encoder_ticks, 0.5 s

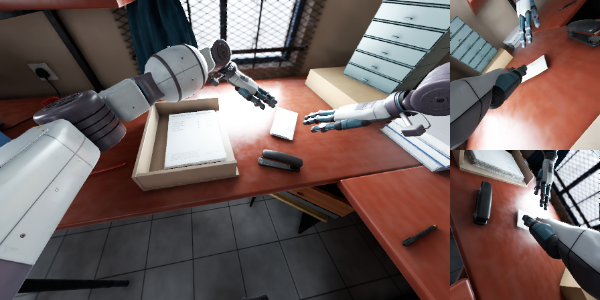R joints 118 99 -83 129 78 -56 -1, 559 -475 82, 3 -23 -97, 86 50 -9, 35, tips 73 128 92, 38 177 119, 6 190 126. L joints 116 8 -77 64 104 -65 -60, 843 -215 57, 15 -9 -98, 27 96 -5, 35, tips 72 -128 91, 38 -177 119, 7 -190 126. Torso joints 271. Camera 257 -14 457, 65 -11 -75, -17 -98 0
3388,3174,1107,3516,2935,1409,2037,35,73,128,92,38,177,119,6,190,126,3373,2142,1167,2773,3230,1313,1365,35,72,-128,91,38,-177,119,7,-190,126,271

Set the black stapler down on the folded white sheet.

3388,3173,1106,3516,2935,1409,2037,35,73,128,92,38,178,119,7,190,126,3373,2142,1166,2773,3230,1313,1365,113,34,6,154,30,-130,153,6,-135,154,271
